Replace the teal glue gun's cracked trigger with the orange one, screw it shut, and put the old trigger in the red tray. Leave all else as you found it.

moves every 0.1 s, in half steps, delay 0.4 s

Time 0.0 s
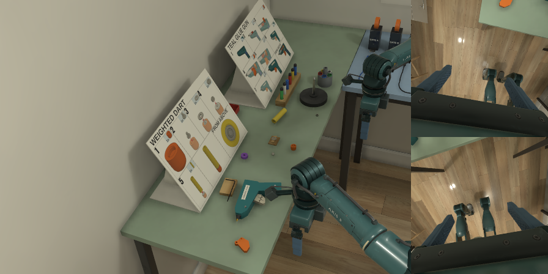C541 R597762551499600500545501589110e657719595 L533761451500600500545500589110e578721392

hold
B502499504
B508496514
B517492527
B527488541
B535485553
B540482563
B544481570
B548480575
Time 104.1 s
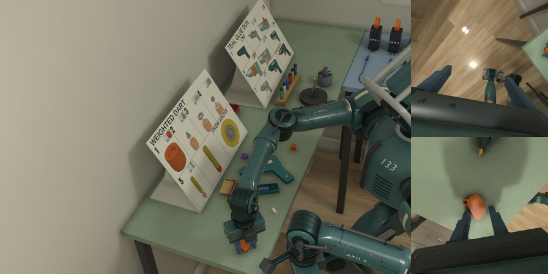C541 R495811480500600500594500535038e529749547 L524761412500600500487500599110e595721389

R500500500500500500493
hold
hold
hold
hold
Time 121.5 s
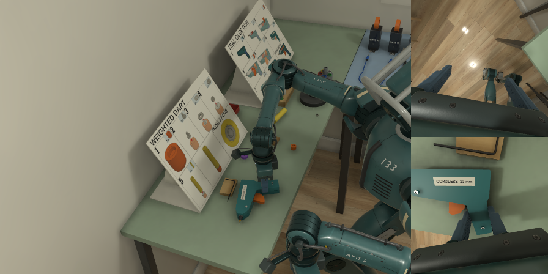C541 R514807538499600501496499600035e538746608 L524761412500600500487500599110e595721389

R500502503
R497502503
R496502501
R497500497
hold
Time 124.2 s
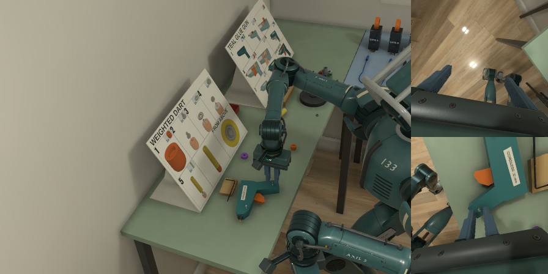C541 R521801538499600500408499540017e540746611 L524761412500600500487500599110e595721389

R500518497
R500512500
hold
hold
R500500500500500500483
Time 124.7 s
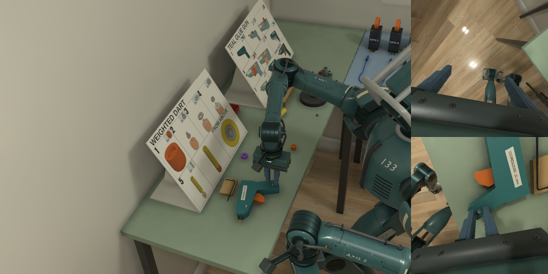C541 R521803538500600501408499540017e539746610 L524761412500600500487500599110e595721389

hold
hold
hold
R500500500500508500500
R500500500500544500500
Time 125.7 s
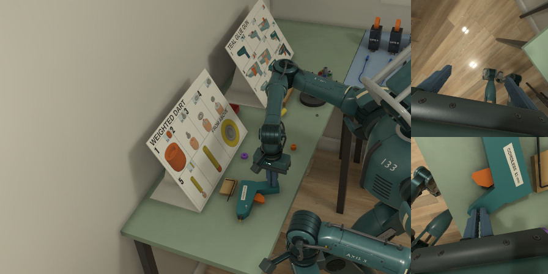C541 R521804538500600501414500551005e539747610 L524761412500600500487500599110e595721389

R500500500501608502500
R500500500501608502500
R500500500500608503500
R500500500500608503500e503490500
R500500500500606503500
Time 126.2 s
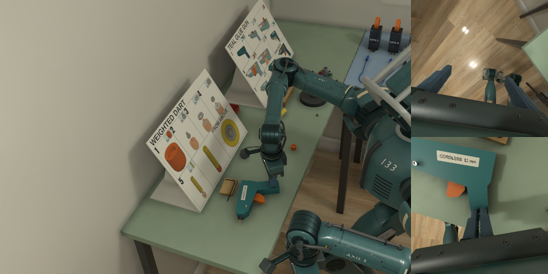C541 R521805538500600500492500600005e540745610 L524761412500600500487500599110e595721390

R500500500500608500500
R500500500500608500500e502490499
R500500500500608503500
R500500500500608503500
R500500500501608502500e502488499
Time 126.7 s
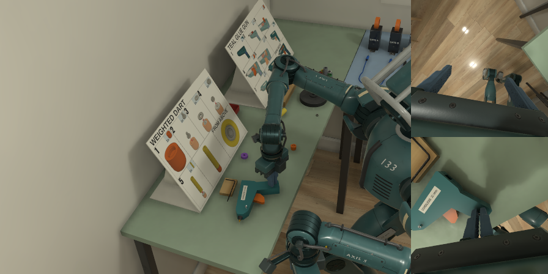C541 R521805538500600501578500562005e540743610 L524761412500600500487500599110e595721389

R500500500501608502500
R500500500501606502500
R500500500500606503500
R500500500500608503500e503486497
R498500501501608502500
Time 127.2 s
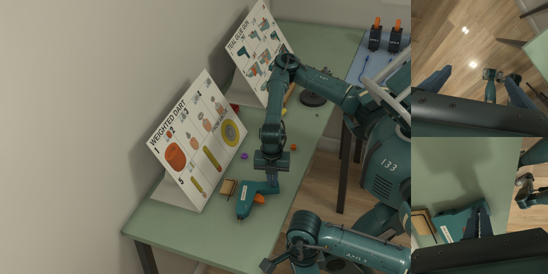C541 R521805538500600500595500470005e540740609 L524761412500600500487500599110e595721390

R498500501500608500500
R500500500500608500500e502488496
R500500500501608502500
R500500500501608502500
R500500500500608503500
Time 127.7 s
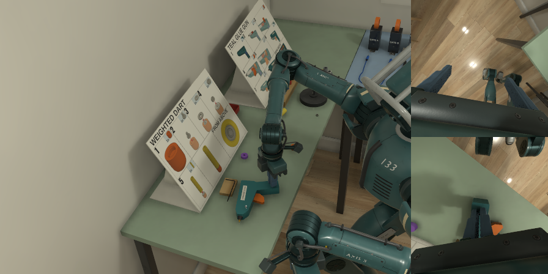C541 R521805538499600501529501404005e541738609 L524761412500600500487500599110e595721389

R500500500500606503500e503484495
R500500500501606502500
R500500500500608500500
R500500500500602500500
R500500500501564502500
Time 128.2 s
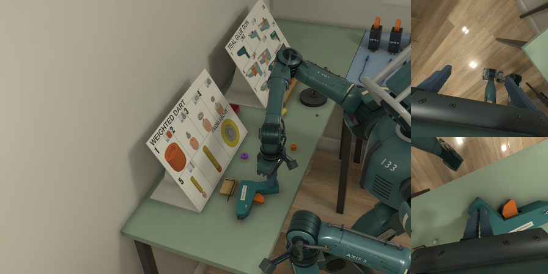C541 R521805538500600500437500423005e541735608 L524761412500600500487500599110e595721389

R500500500501524502500
R500500500500504500500
hold
R500500500500492500510
R500498500500456500508e500498500
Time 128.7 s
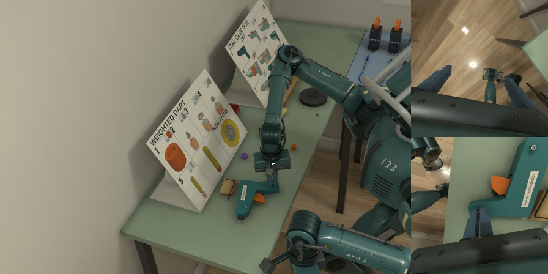C541 R521805538500600501400500497005e542732607 L524761412500600500487500599110e595721390

R500498500499418498500
R500498500499398498500
R500500500499392498500
R500500500500392500500
R500500500502392499500e498508501
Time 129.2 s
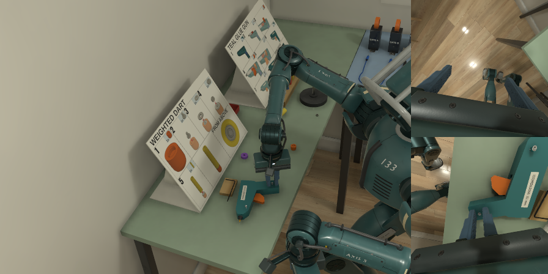C541 R521805538500600501401500486013e542732607 L524761412500600500487500599110e595721389

R500500500502392499500
R500500500500392497500
R500500500499394498500
R500500500499394498500e499508506
R500500500499392498500
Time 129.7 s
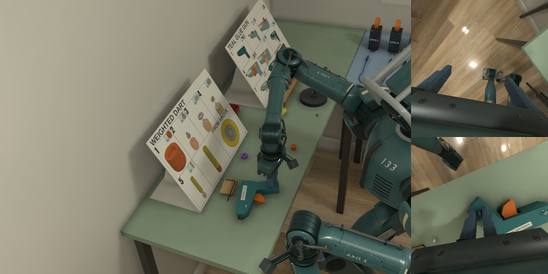C541 R521804538499600501454500411013e541735608 L524761412500600500487500599110e595721389

R500500500499392498500
R500500500500392500500
R500500500500392500500e499504498
R500502500500392497500
R500500500500394497500
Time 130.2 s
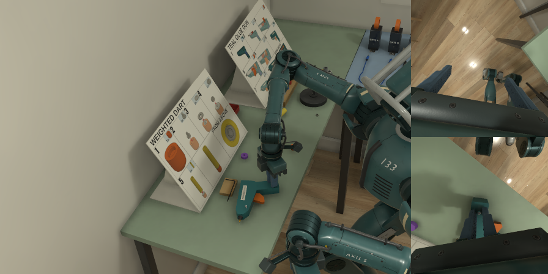C541 R521804538500600500548500412013e541738609 L524761412500600500487500599110e595721389

R500500500499392498500
R500500500499392498500e500506503
R502500499499394498500
R500498500500394500500
R500500500500392500500
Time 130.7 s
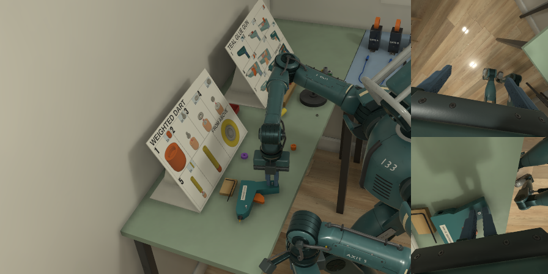C541 R521804538500600501600500490013e540741609 L524761412500600500487500599110e595721389

R500502500500392497500e497504497
R500500500500392497500
R500500500499392498500
R500500500499392498500
R500500500500392500500
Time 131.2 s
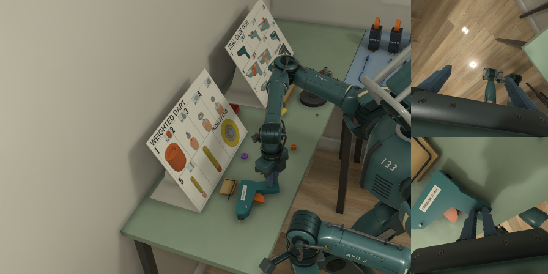C541 R521804538499600500564500577013e540744610 L524761412500600500487500599110e595721389

R500500500500394500500e499502498
R500500500502392499500
R500502500500392497500
R500504500499400498487
R500502500500438500500
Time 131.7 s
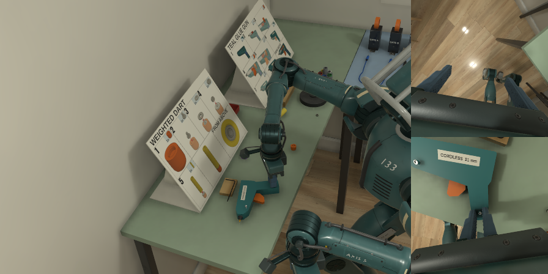C541 R521804538500600500472500596013e540746610 L524761412500600500487500599110e595721389

R500500500500484500500
R500500500500540500500e500492497
R500500500501584502500
R500500500501604502500
R500500500501606502500e500492497
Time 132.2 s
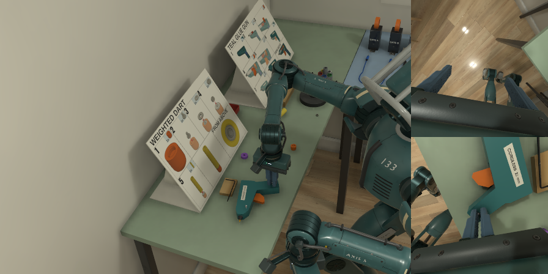C541 R521805538500600501409499542006e539748610 L524761412500600500487500599110e595721389

R500500500500606503500
R500500500500608503500
R500500500498608501500e503490500
R500500500500608500500
R500500500501606502500
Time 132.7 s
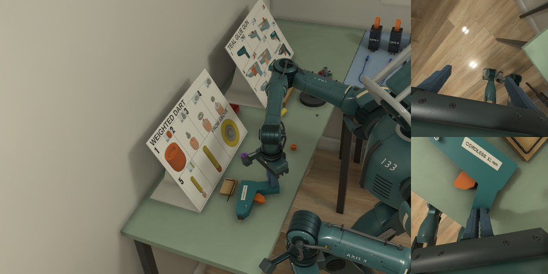C541 R521805538500600501455499589006e539746610 L524761412500600500487500599110e595721389

R500500500500608503500
R500500500500608503500e503490500
R500500500501608502500
R500500500501606502500
R500500500500606503500e502492499
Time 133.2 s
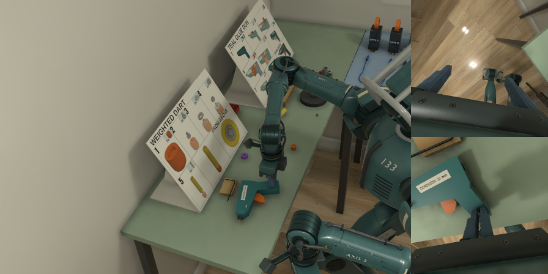C541 R521805538500600501549499587006e540744610 L524761412500600500487500599110e595721389

R498500501500608503500
R498500501498608501500e503488497
R500500500500608500500
R500500500501608502500
R500500500501608502500
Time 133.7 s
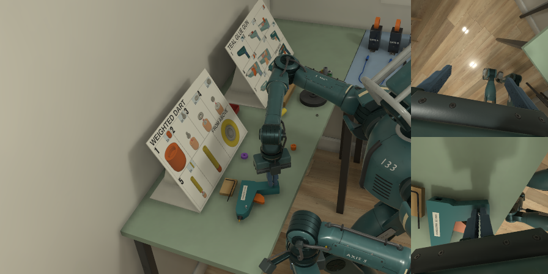C541 R521805538500600501600500509006e540742609 L524761412500600500487500599110e595721389

R500500500500608503500e502488496
R500500500500608503500
R500500500501606502500
R500500500501606502500e501486494
R500500500501608502500
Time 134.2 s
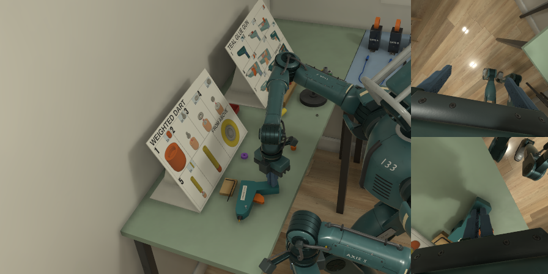C541 R521805538500600500563500422006e541740609 L524761412500600500487500599110e595721389

R500500500500608500500
R500500500500608500500e502486493
R500500500501606502500
R500500500501608502500
R500500500500608503500
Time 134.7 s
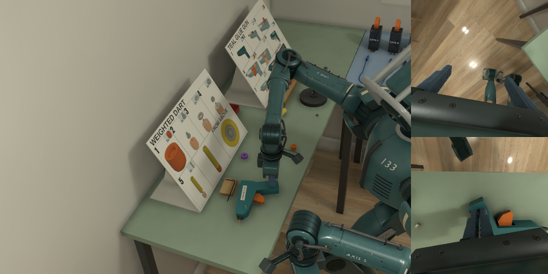C541 R521805538499600501471500404006e541736608 L524761412500600500487500599110e595721389

R500500500500600503500
R500500500500564500500
R500500500500526500500
Re502492499
hold
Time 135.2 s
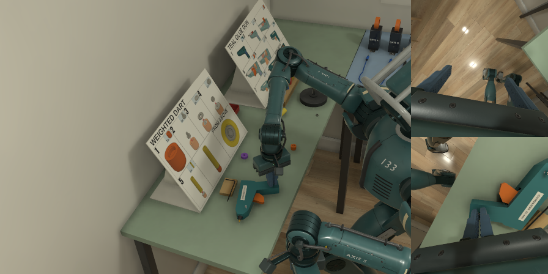C541 R521805538500600501404500470006e542733607 L524761412500600500487500599110e595721389

hold
R500498500500456500510
R500496500500412497507
R500496500500394497500
R500500500499392498500
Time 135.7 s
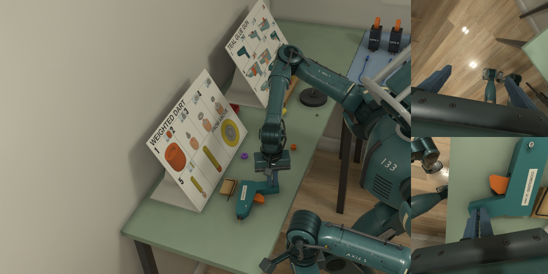C541 R521805538499600501400499499006e542732607 L524761412500600500487500599110e595721389

R500502500500392500500e500508503
R500500500500392500500
R500498500499392498500
R500500500500392497500
R500502500502394499500e497508503
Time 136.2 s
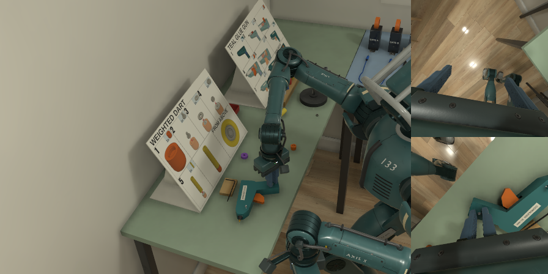C541 R521804538500600501424500435013e541735608 L524761412500600500487500599110e595721389

R500500500500394500500
R500500500499392498500
R500500500500392497500
R500500500499392498500e500504500
R500500500499392498500
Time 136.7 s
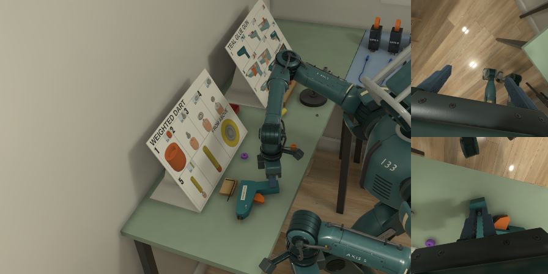C541 R521804538500600501510501401013e541738609 L524761412500600500487500599110e595721390

R500500500499392498500
R500500500499392498500
R500500500500392500500
R500500500502394499500e497506500
R500500500502392499500
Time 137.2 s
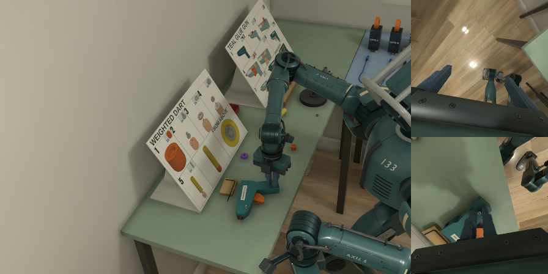C541 R521804538500600500588501453013e541740609 L524761412500600500487500599110e595721389

R500500500500392497500
R500502500499392498500e501508504
R500500500499394498500
R500500500500394497500
R500500500500392497500
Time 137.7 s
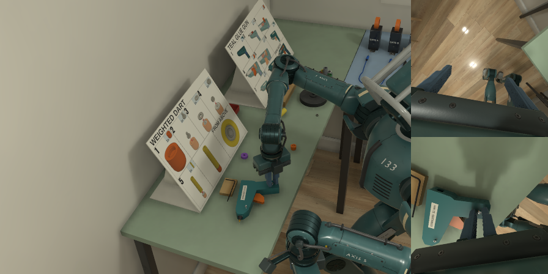C541 R521804538499600501588500547013e540743610 L524761412500600500487500599110e595721389

R500500500500392500500e499504498
R500500500500392500500
R500500500499392498500
R500500500500392497500e500506503
R500502500500394497500
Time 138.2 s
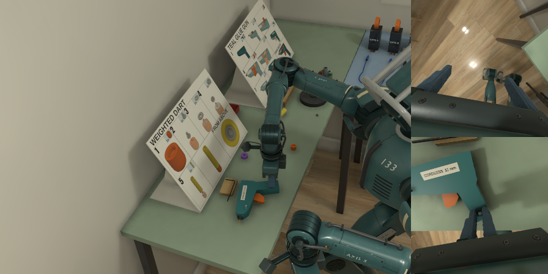C541 R521804538500600501511499599013e539746610 L524761412500600500487500599110e595721389

R500502500500400500487
R500502500500438500500
R500500500500484500500
R502500499500540500500e499494496
R500500500500582500500
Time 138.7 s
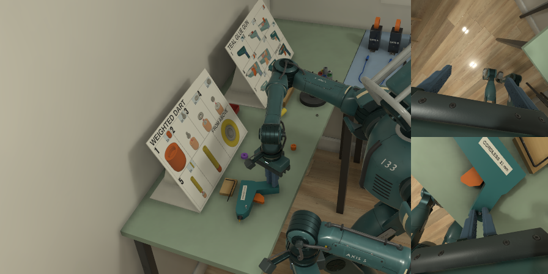C541 R521804538500600501423500564013e539747610 L524761412500600500487500599110e595721389

R500500500501604502500
R500500500501608502500e500490497
R500500500501606502500
R500500500500606503500
R500500500500608503500e503488500
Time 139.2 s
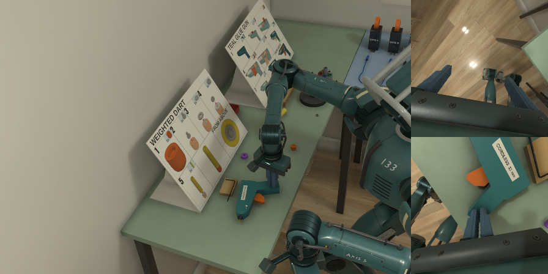C541 R521805538500600501425500566006e539747610 L524761412500600500487500599110e595721389

R500500500500608503500
R500500500500608500500
R500500500500608500500
R500500500500608503500e502490499
R500500500500606503500
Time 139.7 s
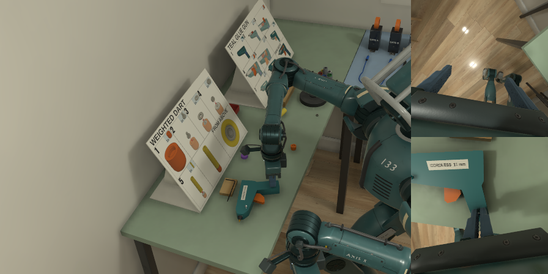C541 R521805538500600501512499599006e540745610 L524761412500600500487500599110e595721389

R500500500500606503500
R498502501501608502500
R498502501501608502500e502490499
R500502500501608502500
R500502500500608503500
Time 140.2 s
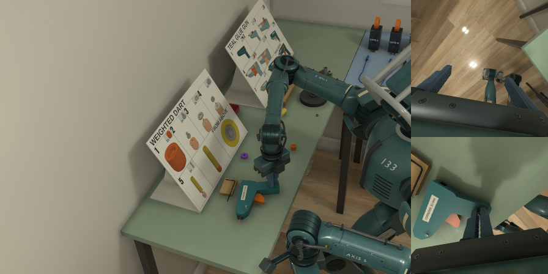C541 R521805538500600500589500546006e540743610 L524761412500600500487500599110e595721389

R500500500500608503500e502488496
R500500500498606501500
R500502500500608500500
R500500500501608502500e501486494
R498500501501608502500
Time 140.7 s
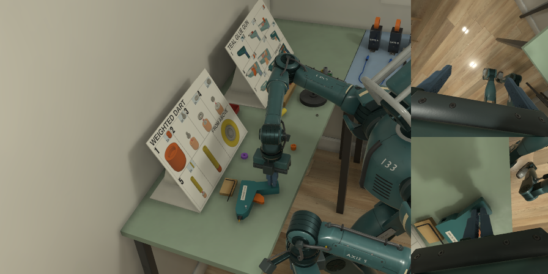C541 R521805538500600501587501452006e540741609 L524761412500600500487500599110e595721389

R498500501501608502500
R500502500501608502500
R500502500500606503500e502484493
R500502500500606503500
R500500500500608500500
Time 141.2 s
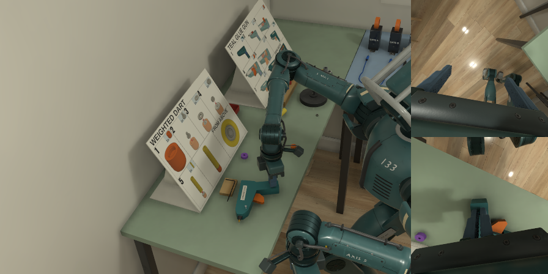C541 R521805538500600501509501400006e541738609 L524761412500600500487500599110e595721389

R500500500500608500500
R500500500501606502500
R500500500501600502500e502484493
R500500500500566500500
hold
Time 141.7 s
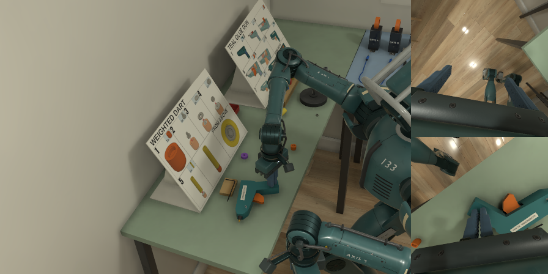C541 R521805538499600501423500437006e541735608 L524761412500600500487500599110e595721389

hold
hold
R500500500500456500510
R500498500500414500508
R500498500499394498500
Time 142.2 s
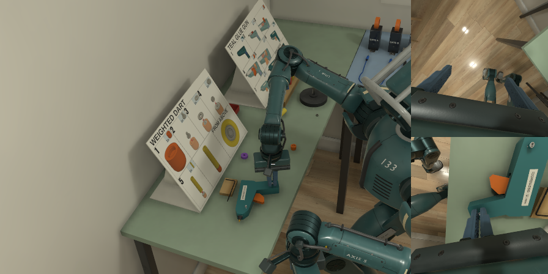C541 R521805538500600501400500499006e542733607 L524761412500600500487500599110e595721389

R500498500499392498500e500506503
R500500500499392498500
R500500500500394500500
R500500500500392500500
R500500500502392499500
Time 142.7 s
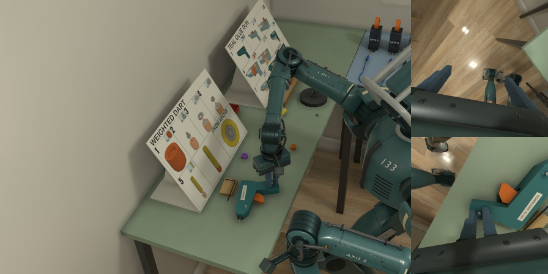C541 R521805538500600501413500452014e541735608 L524761412500600500487500599110e595721389

R502500499500392497500
R500500500499394498500e500508503
R500500500499394498500
R500500500500392500500
R500500500500392500500
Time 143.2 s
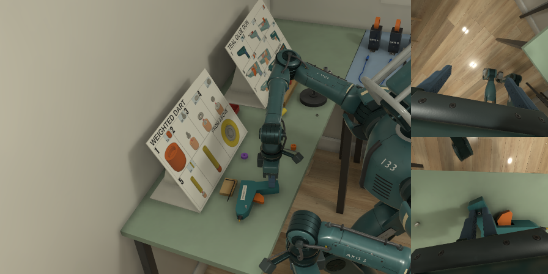C541 R521804538499600501491501400014e541738609 L524761412500600500487500599110e595721389

R500500500500392497500e498506501
R500500500500392497500
R500500500499392498500
R500500500499392498500
R500500500500392500500e499504498
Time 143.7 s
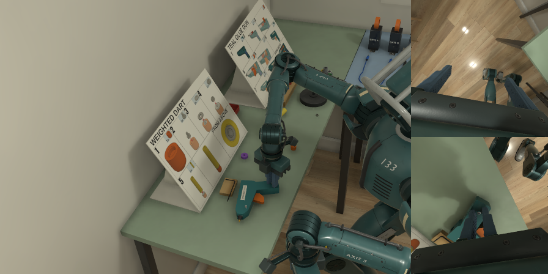C541 R521805538499600500577501437014e540741609 L524761412500600500487500599110e595721389

R500502500502392499500
R500500500500392497500
R500500500500392497500
R500500500499394498500e501504504
R500500500499394498500
